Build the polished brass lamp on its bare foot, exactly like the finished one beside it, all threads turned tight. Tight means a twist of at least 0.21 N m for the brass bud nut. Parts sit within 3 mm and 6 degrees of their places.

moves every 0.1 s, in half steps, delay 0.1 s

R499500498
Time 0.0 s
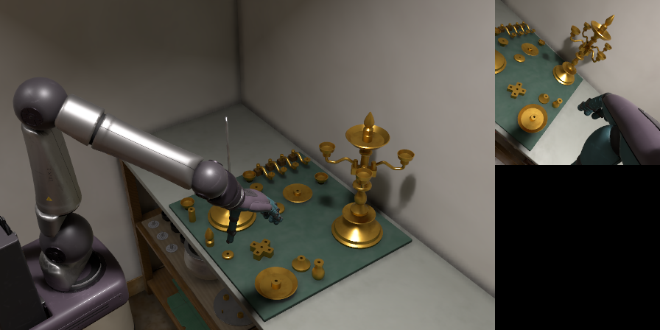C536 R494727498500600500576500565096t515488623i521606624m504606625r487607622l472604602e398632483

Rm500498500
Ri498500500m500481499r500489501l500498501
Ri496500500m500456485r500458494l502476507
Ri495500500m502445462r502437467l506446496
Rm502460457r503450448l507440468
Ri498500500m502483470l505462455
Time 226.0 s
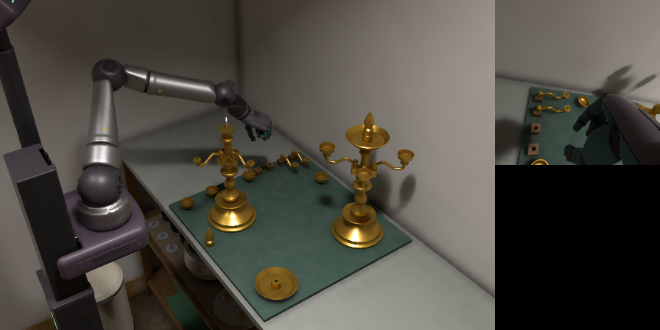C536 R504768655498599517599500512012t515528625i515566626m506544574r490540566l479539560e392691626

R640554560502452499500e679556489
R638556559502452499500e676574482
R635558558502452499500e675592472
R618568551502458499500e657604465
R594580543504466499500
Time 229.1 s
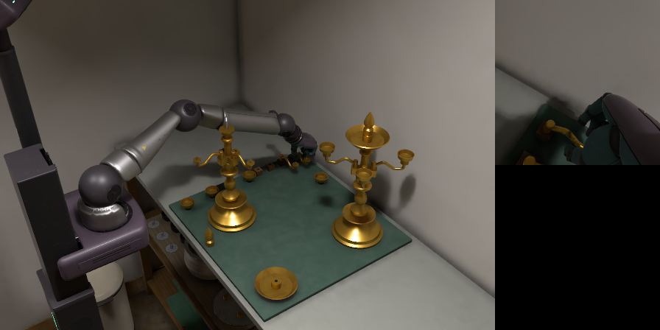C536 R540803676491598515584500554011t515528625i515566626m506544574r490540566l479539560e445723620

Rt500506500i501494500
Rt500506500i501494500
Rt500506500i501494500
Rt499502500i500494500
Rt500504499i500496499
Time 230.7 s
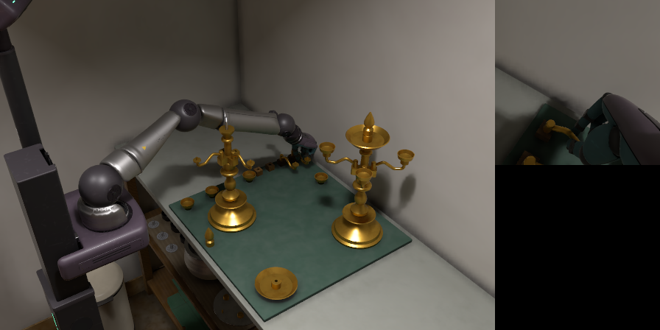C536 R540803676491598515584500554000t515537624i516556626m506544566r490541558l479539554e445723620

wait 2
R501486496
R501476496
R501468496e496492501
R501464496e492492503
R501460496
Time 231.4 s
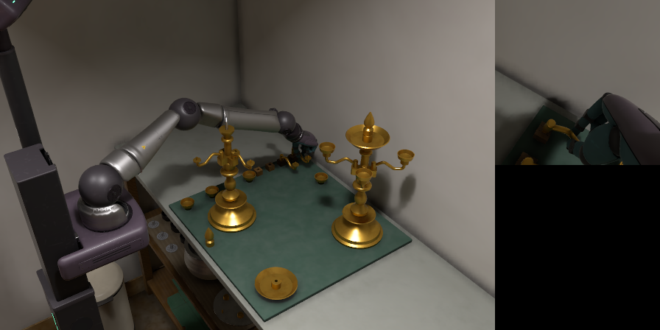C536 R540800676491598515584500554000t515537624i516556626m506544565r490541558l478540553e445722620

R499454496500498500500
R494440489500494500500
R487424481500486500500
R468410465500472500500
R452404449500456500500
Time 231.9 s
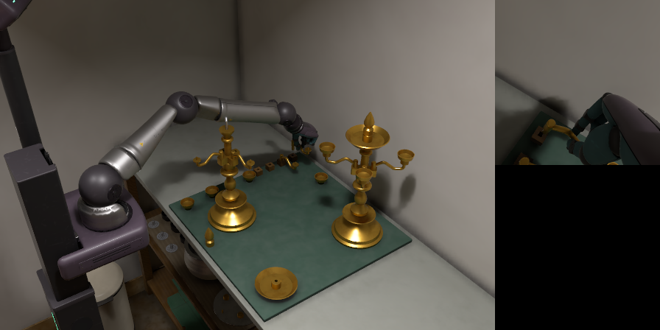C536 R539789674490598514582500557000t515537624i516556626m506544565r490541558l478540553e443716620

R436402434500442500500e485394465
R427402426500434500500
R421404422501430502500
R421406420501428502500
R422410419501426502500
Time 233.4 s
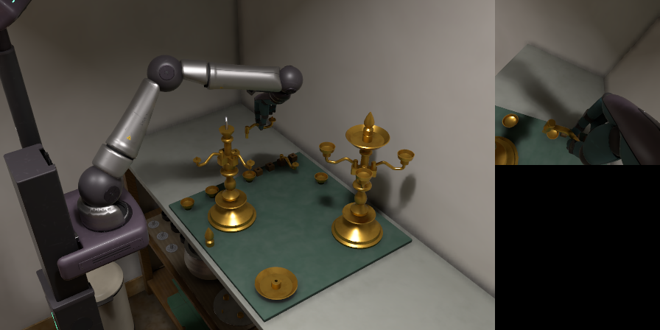C536 R502739632485599494461500592000t515537624i516556626m506544565r490541558l478540553e438675596

R453472440499458503500e488476479
R457492450498472501500e485472476
R463506460498484501500
R476508475
hold
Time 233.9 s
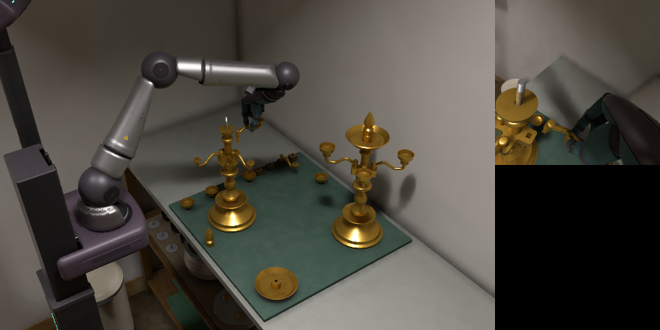C536 R494736622486599490440500580000t515537624i516556626m506544565r490541558l478540553e436671592

R494502494
hold
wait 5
R499500498
hold
hold
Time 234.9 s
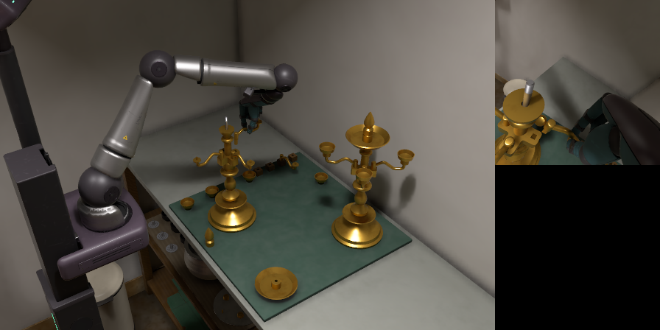C536 R493737621486598489440500580000t515537624i516556626m506544565r490541558l478540553e435670591

hold
R495498487501498497500
R494500477501498496500
R492504473500498494500
R494510477
hold
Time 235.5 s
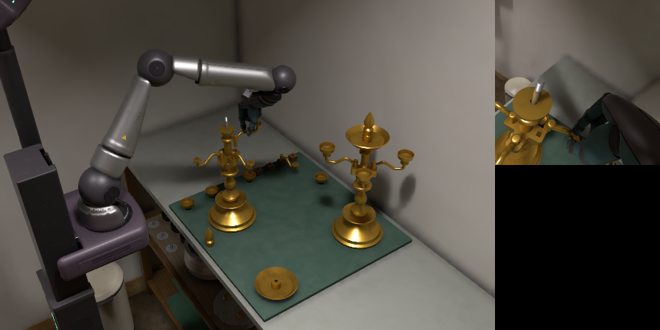C536 R492737619488599490439501579000t515537624i516556626m506544565r490541558l478540553e434668591

R497506492499500498500
hold
hold
R499498496t501507498i502491496r500501499l500501499
hold
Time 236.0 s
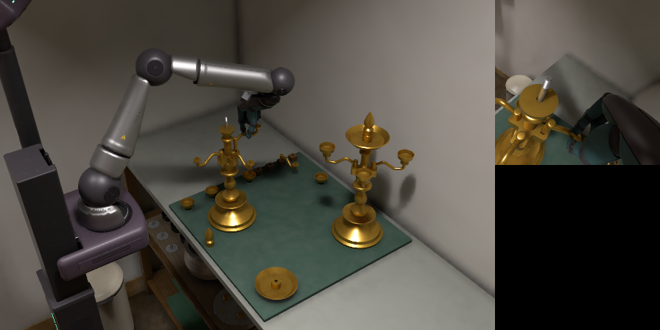C536 R492739618490599489439502579000t515537624i516556626m506544565r490541558l478540553e433668590

hold
R501502497
R501506497
R501510497
R499510496
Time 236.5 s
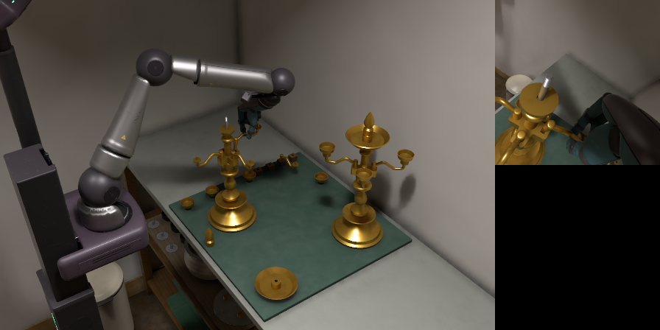C536 R492739618490599489439502579000t515537624i517556625m506544565r490542557l478541552e433668590

R496510495
R494508496
hold
R497502497
hold
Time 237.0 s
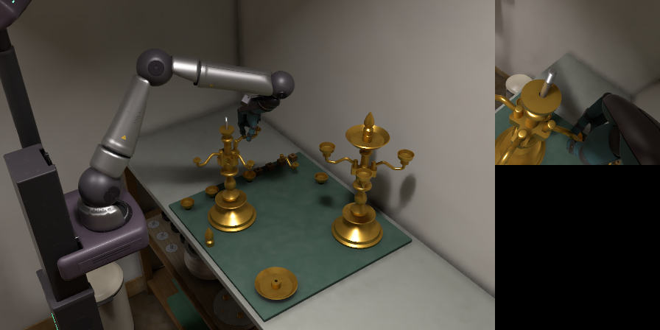C536 R492741617490599489439502579000t515537624i517556625m506544565r490542557l478541552e433668591

hold
hold
R496502495
R495506493
R495510493t502507498i500492498
R496512495
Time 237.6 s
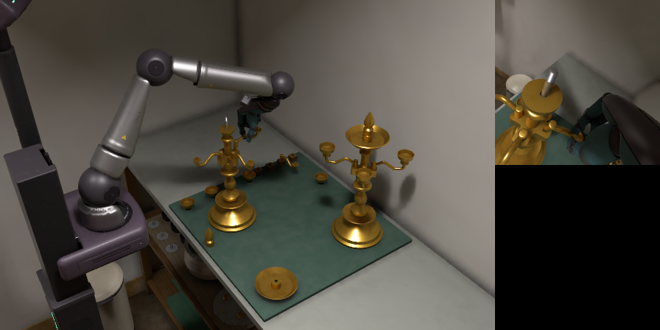C536 R492742617490599489439502579000t515537624i517555625m506544565r490542557l478541552e433668591

R499514496t500505498i500497499
R499514498
R499510498t499498501i499504502m500499510r500498509l501498508
Rt500502500i500499500m500499508r500498508l501498507
Rt501505499i501495499m500500503r500500503l500499502
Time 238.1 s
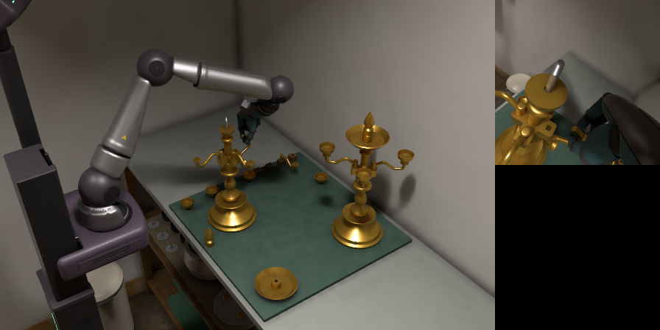C536 R491745617490599489439502579000t515540623i517553625m506543567r490541559l478541554e433669591

Rt501507498i501493497m500500497r500500497l500500498
R499498496i501494498
Ri501495498m500500497r500500497l501501498
Rm500500497r500500497l501501498
Rm500500497r499501498l500501498
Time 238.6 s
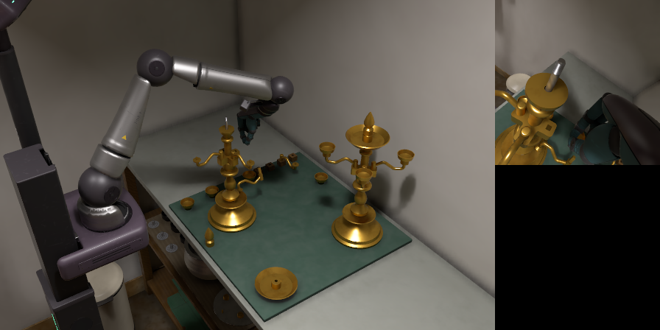C536 R491745617490599489439502579000t515541624i517552625m507543569r491540561l479540555e433669591

Rm500501498r499501498l500501498
Rm500501498
Rr500501499
hold
Rt501501499i500499499m500500501r500500501l500500501
Rt500493500i499507500m500498504r500500502l501498503
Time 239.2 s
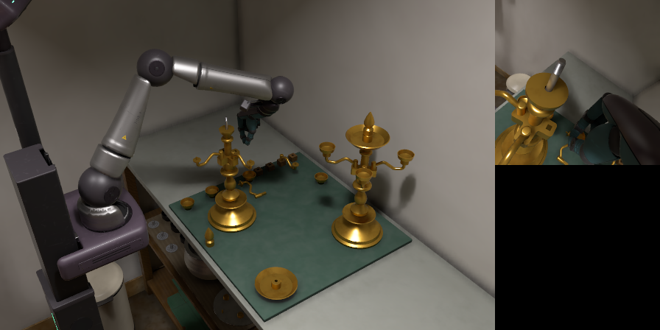C536 R491745617490599489439502579000t515541624i517552625m507544565r490542558l479541553e433669591

Rt500488501i498513501m500499507r500499506l500499503
Rt500488501i498513501m500500505l501499505
Rm500501504r500500504l500499504
Rr500500502
Rm500500502r500500502
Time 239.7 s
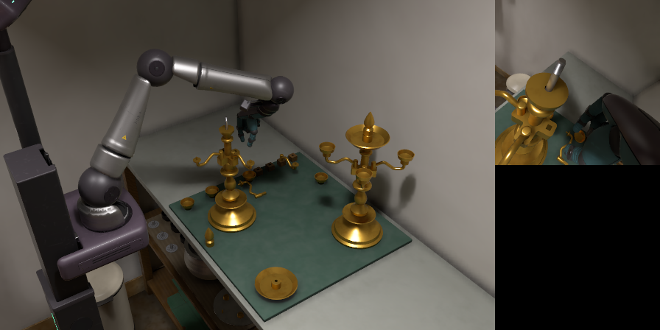C536 R491745617490599489439502579011t515528624i515565625m507544572r490541564l479539558e433669591

hold
Rr500499501
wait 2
Rt500499500i500502500m499500501
Rt500492502i500511502m499500509
Rt500478502i502523502m498507529
Rt500469500i505529500m498535546
Rt500470497i505527497m497557540
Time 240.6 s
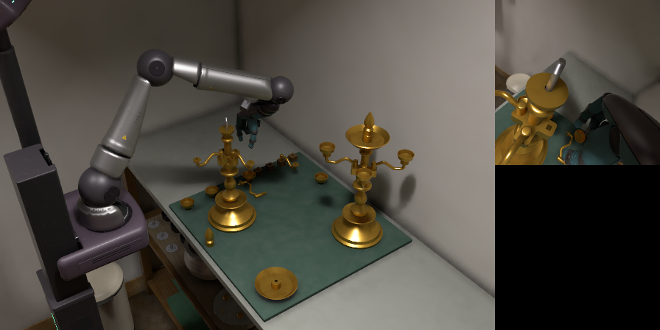C536 R491745617490599489439502579028t515518626i515578627m506543586r490540566l478539559e433669591

Ri506517497m500552520
Ri505508498m503530503
Rt500497499m503512499
Rm502504499
R499502498
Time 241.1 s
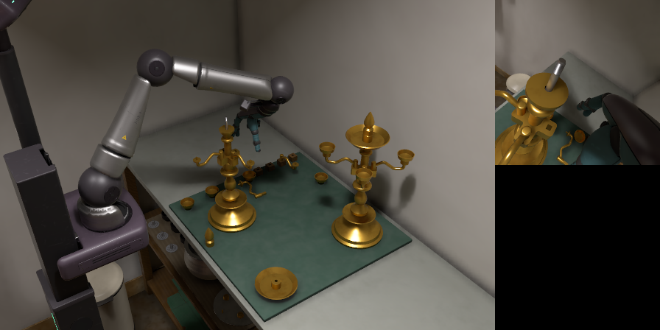C536 R491745617490599489439502579096t515488623i524606624m506605626r490540566l478539559e433669591

R502510506502496499500e505510513
R504526518503486497500e511524526
R508548535505474496500e518544545
R508572552506462494500e524564562
R506594566508452493500e527582575
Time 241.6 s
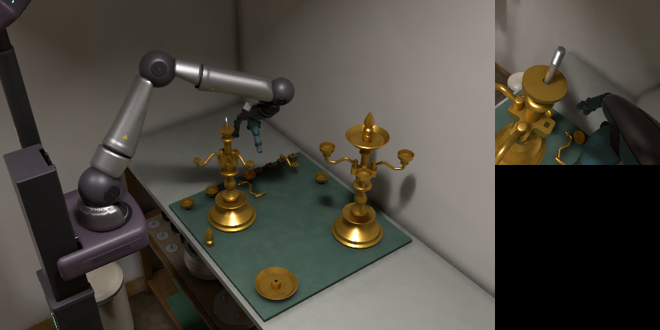C536 R492748619491599490435502576096t515488623i524606624m506606625r490540566l478539559e435671594

R503610573510444492500e523596583
R495618576511440494500e519604582
R487616570509442497500e512604576
R484604561509448497500e506594564
R483584547508458499500e500576549
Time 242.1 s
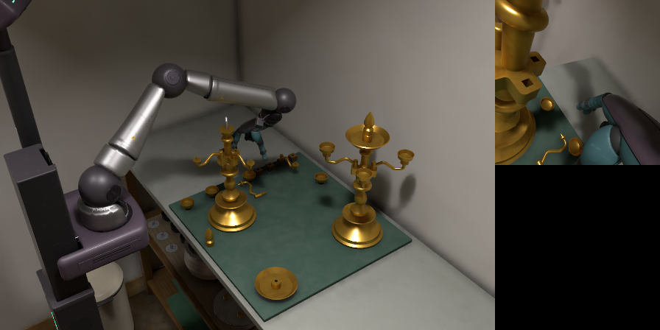C536 R493769633498600494412501548096t515488623i524606624m506606625r490540566l478539559e439689609

R485556529506472500500e499552532
hold
R495512504502494499500
hold
R499500498
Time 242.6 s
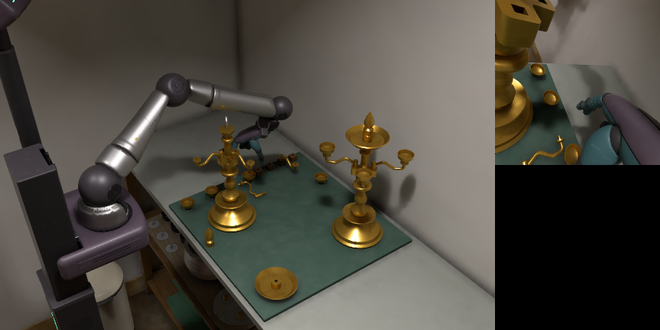C536 R491780640499600497405500530096t515488623i524606624m506606625r490540566l478539559e439699616

hold
hold
R507512508502498499500t500512501i500493501m500493500e517512494
R515528518502494499500t500516501i500488501m500488500e533526490
R523552528503492501500t500515500i500487500m500488500
R522566526504488501500t500512500i500489500m500488500
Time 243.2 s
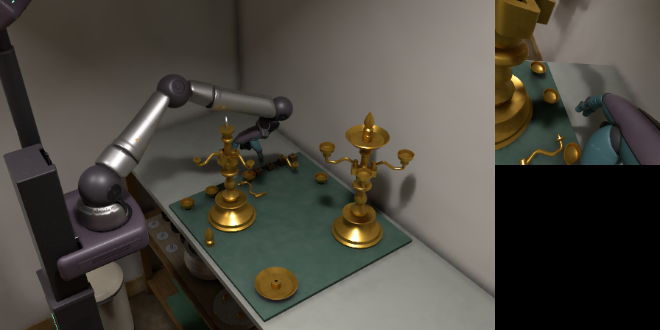C536 R491782641500600497404501529085t515498624i524598626m506599625r490540566l478539559e440700615

R513578508504480501500t500515500i500488500m500488500
R503578484504474499500t500515500i500487500m500488500
R495570468504472499500t500512500i500488500m500488500
R494554464504474499500t500509500i500488500m500488500
R494534472502480499500t500508500i500488500m500488500
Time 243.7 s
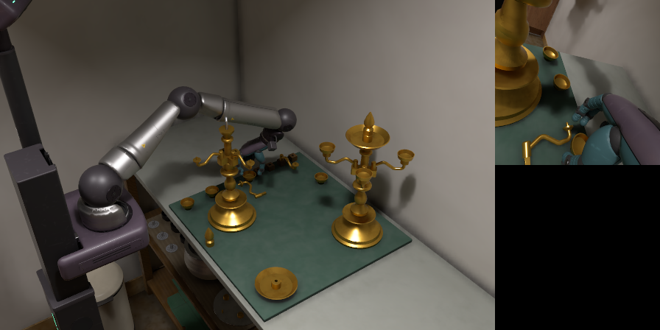C536 R494796643500600499401500516045t515519624i524578625m506580625r490540566l478539559e446710615

Rt500501500i500499500m500495500
Rt501506499i499496499m500497499r500500499
Rt500502500i500496500m500495500r500501500
Rt500503500i500495500
Rt500499500i500501500m500500501r500500501
